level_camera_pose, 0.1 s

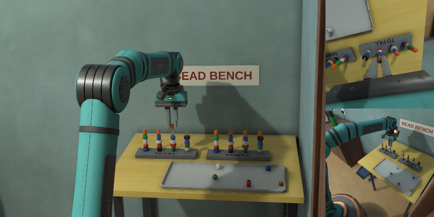R 0 637 1802, 0 100 0, -98 0 18, 12. Camera 757, -2 30 95, 100 5 0
R500659700500600500402500518012

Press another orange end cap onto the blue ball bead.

R500660700500600500402500518002
